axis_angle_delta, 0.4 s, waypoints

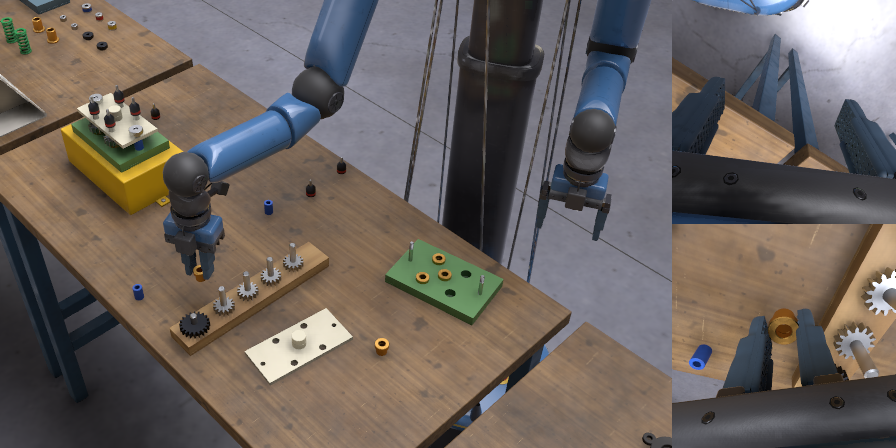R 528 -416 69, 1 0 -100, -1 100 0, 24. L 223 212 96, 0 0 -100, 0 100 0, 94. Base. Camera 1497 181 1215, -69 -24 -68, -32 95 0

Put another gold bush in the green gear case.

right position: -3.0 9.9 5.4; rotation: 0.20 0.28 0.94 1.5; gripper: 0.0
left position: 0.0 0.1 0.0; rotation: -0.85 -0.53 -0.08 0.1
base: 0.0 0.0 0.0
